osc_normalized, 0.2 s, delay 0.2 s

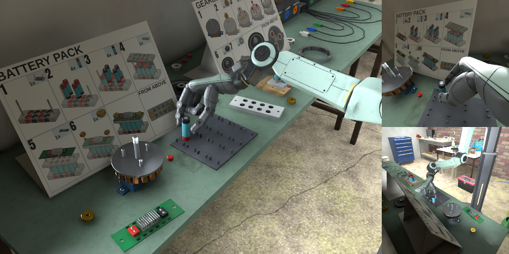R 261 522 52, -54 33 -77, 53 85 0, 14, tips 19 33 149, 20 80 151, 9 51 86, -13 49 79. Base. Camera -537 393 642, 79 12 -60, 14 -99 -1

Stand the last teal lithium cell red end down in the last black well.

[0.000, 0.004, 0.055, 0.000, 0.000, 0.000, 0.76, 0.000, 0.000, 0.000, 0.000, 0.000, 0.000, -0.003, 0.003, 0.007, 0.000, 0.000, 0.000, 0.000, 0.000, 0.000]
